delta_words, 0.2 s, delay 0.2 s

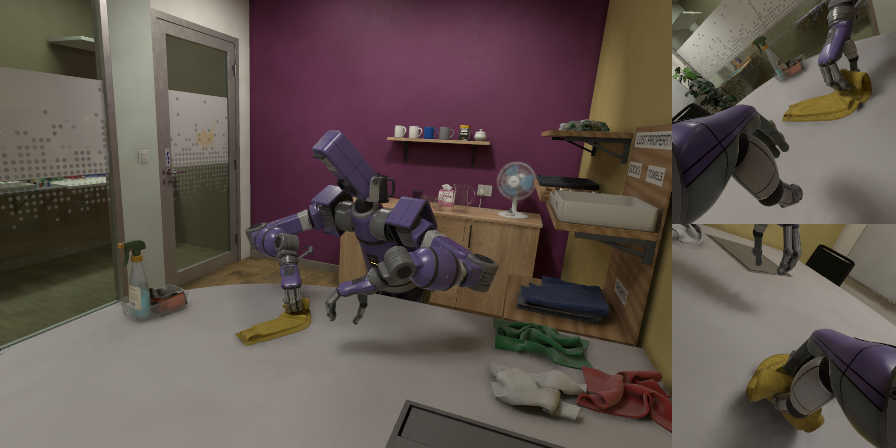R -102 577 1265, 17 99 -4, 6 -5 -100, 9, tips 15 36 124, 21 60 125, 4 61 125, -13 56 122. L 46 503 1044, -17 98 3, 97 18 -15, 47, tips 15 -16 125, 21 -78 126, 4 -78 126, -12 -79 121. Base. Camera 617, 1 22 97, 100 -4 0

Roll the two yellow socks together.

R left 3 up 10 near 13 tipaway 8 cw 11 tipright 5 close 2t500501500i499498499m500499500r500499500 L right 0 tipaway 0 close 1t500500500i500501500m500500500r500500500 B500500500
